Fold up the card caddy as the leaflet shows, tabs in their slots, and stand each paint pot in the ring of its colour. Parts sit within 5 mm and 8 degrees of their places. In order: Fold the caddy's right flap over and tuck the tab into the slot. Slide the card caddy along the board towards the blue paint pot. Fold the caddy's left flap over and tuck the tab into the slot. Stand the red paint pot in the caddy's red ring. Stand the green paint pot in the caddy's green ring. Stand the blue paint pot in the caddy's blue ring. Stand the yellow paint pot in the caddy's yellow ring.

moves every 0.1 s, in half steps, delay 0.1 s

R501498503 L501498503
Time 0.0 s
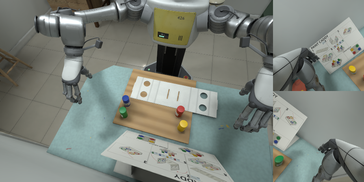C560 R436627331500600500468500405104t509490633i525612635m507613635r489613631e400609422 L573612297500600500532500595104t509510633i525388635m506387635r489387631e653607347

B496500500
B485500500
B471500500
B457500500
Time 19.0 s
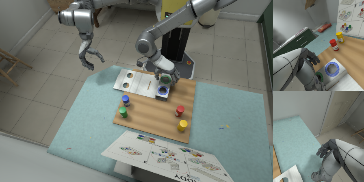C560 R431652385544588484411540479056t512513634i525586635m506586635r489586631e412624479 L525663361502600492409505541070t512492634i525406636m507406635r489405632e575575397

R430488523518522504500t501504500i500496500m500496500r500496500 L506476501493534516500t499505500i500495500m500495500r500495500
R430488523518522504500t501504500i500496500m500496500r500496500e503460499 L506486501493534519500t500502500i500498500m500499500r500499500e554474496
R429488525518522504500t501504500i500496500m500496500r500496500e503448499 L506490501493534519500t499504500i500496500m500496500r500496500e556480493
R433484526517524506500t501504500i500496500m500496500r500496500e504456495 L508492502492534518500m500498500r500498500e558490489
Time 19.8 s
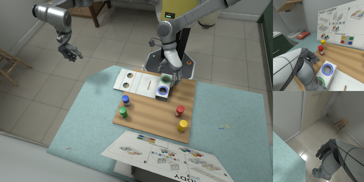C560 R404648394537593493409538516037t514523634i524577635m506577635r489577631e413610479 L525658361471595488440492580086t510500634i525398636m507398635r489397632e600564395

R494496504t500500501i500499500m500499500e503500493 L506496501493534519500t500502500i500498500m500498500r500498499
R502498501t500501500e502502495 L506498501493534519500t500502500i500498500m500497500r500498499
R517506497t500501500 L504498500493534519500t500502500i500498500r500498500
R535516492 L505496498493534519500t500502500i500498500m500498500r500498500e583558472
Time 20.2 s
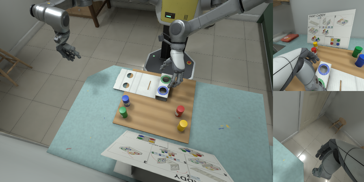C560 R402648395537593494409537518035t514524634i524576635m506576635r489577631e413609479 L525657361457590492463490593092t510503634i525395636m507395635r488394631e615568392

R555528486e505504485 L506496496492534518500t500502500i500498500m500498500r500498500
R574538479e507506479 L507498494493532521500t500502500i499498500m500498500r500498500
R583542477 L505498498493534521500t500502500r500498500
R588546476 L505498498493534519500t500502500i500498500m500498500r500498500
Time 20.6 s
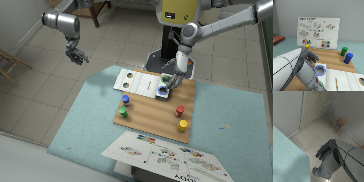C560 R412654392536593494409537518034t514525634i524576635m506576635r489577631e414610476 L525656361446584499485492599097t509505634i525392636m507393635r488392631e631578388

R588546476 L506498496493534519500r500498500
R588548476 L504498495493534519500t500501500i500498500m500498500r500498500
R589548475 L504498495493534521500t500501500m500498500r500498500
R589546475 L502500495493532521500t500502500i500499500m500498500r500498500
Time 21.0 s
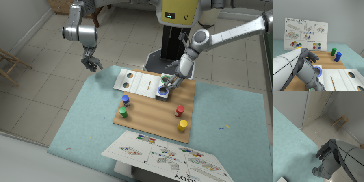C560 R433666386536593494409537518034t514525634i524576635m506576635r489577631e416615469 L525656361436576511514498599102t509508634i525389635m507390635r488389631e644588387

R585544477e525514450 L502504495493532519500i500499500m500498500r500498500
R577540480e525506454 L502510495494532517500t500502500
R560532484 L504520495496524514500
R544522490 L503532497498514510500i500499500
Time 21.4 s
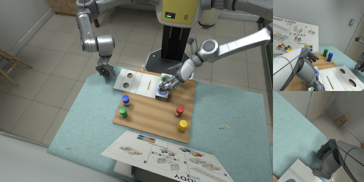C560 R448674381536593494409537518034t514525634i524576635m506576635r489577631e421618460 L525657361431569522535505594104t509509633i525389635m507388635r488387631e653600387

R527512495 L500528500
R516506499 L499520502
R506502501
hold
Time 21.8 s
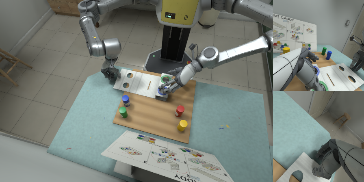C560 R455678379536593494409537518034t514525634i524576635m506576635r489577631e423620456 L526663361430566526540507591104t509510633i525389635m507388635r488387631e655610386

hold
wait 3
R501496503
L501498503
hold
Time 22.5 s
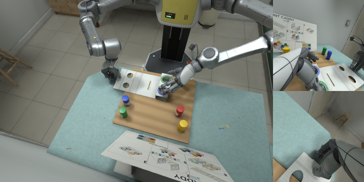C560 R455678379536593494409537518034t514525634i524576635m506576635r489577631e423621456 L526663361430566526540507591104t509510633i525389635m507388635r488387631e655610386

hold
R507514503497500501500 L503516499500502500500
R516528503497500503500 L506534496500504500500
R516524503 L504538495
R515510505500500500500 L503528497
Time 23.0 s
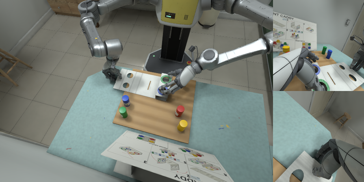C560 R456681379536593493409536518034t514525634i524576635m506576635r489577631e423622455 L526666360430566527541507591104t509510633i525389635m507388635r488387631e656613385

R513504510497500488500i501502500 L502516501
R514502513496500476500 L499512502
R517502512498504481500 L499512502
R522500510502510496500i500502501m500501500 Lr496500501
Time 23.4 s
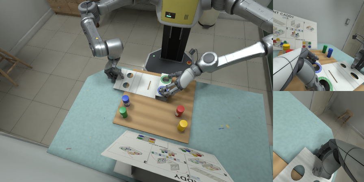C560 R459681381542590491411543517034t514525634i525575635m506576635r489577631e422624458 L526669360430566526542508591104t509510633i525389635m507388635r492387631e656617385

R525494503504510515500
R522488495509510528500e537468449 Lr495500501e495510498
R522488490510508535500e549446437
R520492489512508536500i499499500e557444434 Lr494500500
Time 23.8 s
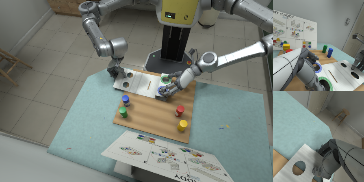C560 R463681381534594490410535524036t514525634i525578636m506576635r489577631e425621453 L526669360430566526541508591104t509510633i525389635m507388635r492387631e656617385

R521498492512506536500e563444434
R523502493512504536500i499496500e573448432 Lr493500500
R526502492512502536500i500494499r500497500e576458436
R527504490510500535500i500495499r500498500e578468439 Lr492500501
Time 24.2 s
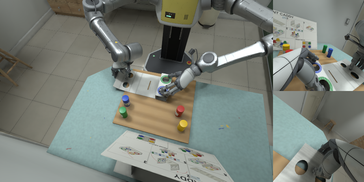C560 R465680380509600497405509530037t515527634i525583636m506576635r489580632e436609441 L526669360430567526542508591104t509510633i525389635m507388635r491387631e656616385

R527500490509500528500t500503500i499493499m500499500e570480448 L499512502502500501500
R527496493506500520500t500505499i499493499m500498499r500498499e558484460 Lr492501501
R526496492504500511500t500506499m500497499e543486473 Lr492501501
R523494493501500503500t500502499e530488483
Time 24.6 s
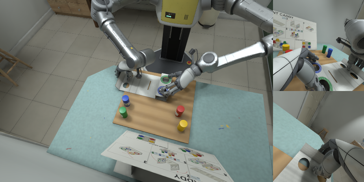C560 R469680379488599503406488531032t515531633i525580635m506578635r489580632e449604431 L526669360430566526542509590104t509510633i525389635m507388635r490387631e656617385

R520494494498500495500t499493501i500497500m500498500r500497500e517488492 Lr492500501
R519496493496500489500t498490501i501498500m500499500r500498500e507488499 Lr491501500
R512496497496500485500e495488506
R503496499496500480500t499496500i500498499r500499500e479490517
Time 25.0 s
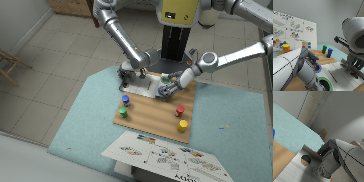C560 R473679378490599502405490531036t515527634i525580636m506580636r489579632e453600430 L526669360430566526542509590104t509510633i525389635m507388635r490387631e656617385

R487496505492500474500t499497500i500499499m500499499r500501500
R471500511490500469500 Lr491501501
R471508511489500466500t499496500i500501500m501502499r499504499
R482516505489500466500t500498500m501501499
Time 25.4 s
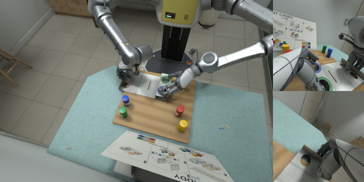C560 R471678378507600497405507531041t514522634i525580635m506580635r489580632e444599436 L526669360430566526543509590104t509510633i525389635m507388635r489386631e656617385

R500514500489500466500t499495500i499505500m500505500r500505500 Lr491501501
R510506498489500466500t500498500i500502500m500502500r501501500
R510486498490500465500t499496500i500504500m499504501r501504500
R507466499488500464500t500498500i500501500m500501500r500501500
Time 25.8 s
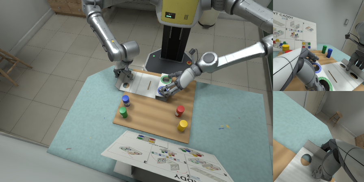C560 R471681378530595489410532529050t513518634i525584635m507584635r489585631e434603445 L526669360430566526542509590104t509510633i525389635m507388635r489387631e656617385

R507442499488500464500t499495500i500505500m500504500r500504500 Lr491501501
R511424496488500464500i500504500m500504500r500504500
R524414491488500464500i500504500m500504500
R539416487488500464500r500501500e488492521
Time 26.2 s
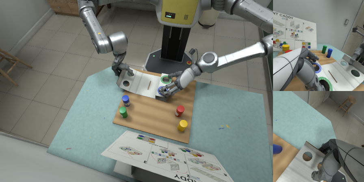C560 R473670377553583482421556526059t513514634i525589635m507589635r489590631e426603455 L526668360430566526542510590104t509510633i525389635m507388635r489387632e656617385

R557434482488500464500r500499500e495502506
R570454477490498465500i500499500e502516490
R575486475492498470500i499498500m500498500e507526479
R573512476492500479500
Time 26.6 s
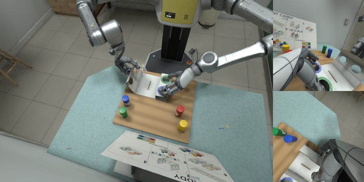C560 R485654374572565476439576520063t512513634i525592635m507592635r489590631e425603457 L526668360430566526542510590104t509510633i525389635m507388635r489387632e656617385

R554530483i500498500m499498500
R530540492498500495500
R507540499 Lr491501500
R497536503
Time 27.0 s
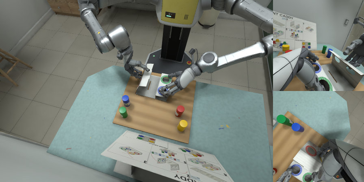C560 R497659370578556474446583517060t512513634i525589635m506589635r489590631e427608452 L526668360430566526542510590104t509510633i525389635m507388635r489387632e656617385

R497522503
Rm501501501
Lt500499500
hold
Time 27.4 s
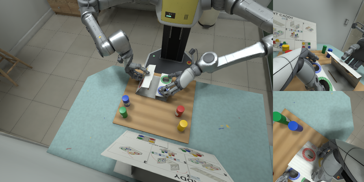C560 R496664370579556474447583517060t512513634i525589635m506588635r489590631e426611453 L526669360430566526542509590104t509510633i525389635m507388635r489387631e656617385

Lr491502501
R501502498m500502501 Lt500499500
R498508499501500503500
R498512499503500508500 Lt500498500
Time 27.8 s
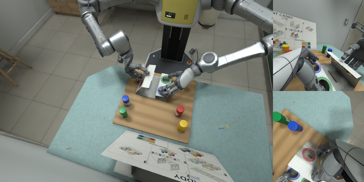C560 R496664370579556474447583517060t512513634i525589635m506588635r489590631e426611452 L526668360430566526543509590104t509510633i525389635m507388635r488386631e656617385

R505510498507500519500m500502500 Lt501497501
R513506495509500528500 Lt501496501
R516506494510500535500
R516506494512500536500 Lr492503501
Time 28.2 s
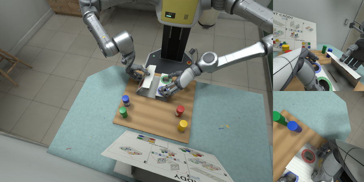C560 R496666370571566477437575520061t512511634i525589635m506589636r489590631e430608448 L526668360430566526543509590104t509510633i525389635m507388635r488386631e656617385

R515506496512500536500m500499500
R513508495512500536500t501503500
R511510496511500538500t501504500
R510510498511500538500t501506500
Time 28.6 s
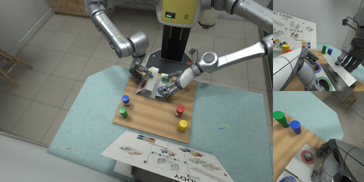C560 R499668369552584483420554526064t512509634i525589635m506590636r489590631e442601438 L526668360430566526543509590104t509510633i525389635m507388635r489386631e656617385

R507512499512502536500t501508500 Lr492504502
R505514498512500536500
R500518500512500536500t502511500
R495520502510500535500t502513501
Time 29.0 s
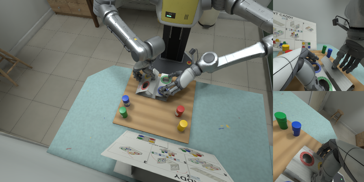C560 R500670368528595491409530529067t511506633i525589635m506589636r489590631e455597429 L526668360430566526542509590104t509510633i525389635m507388635r489386631e656617385

R492516503507500523500t502515501 Lr492505501
Rt503518500
Rt503516500
Rt501507500i500498500m500498499r500499500
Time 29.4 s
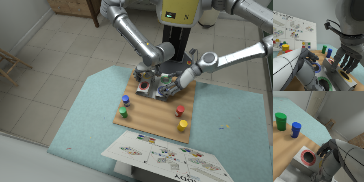C560 R499672369512599496406513530063t512510634i525590635m506590636r489590631e463596425 L526668360430566526542509590104t509510633i525389635m507388635r489386631e656618385

Rt500505500i500494500m500495499r500495500 Lr492505501
R497506501501500503500t500508499i499491500m500494499r500493500
R494514504505500513500t500511499r500495500e527498488
R489520504509500524500t501513499i500495500m500498500r499500500e548494482 Lr492506502
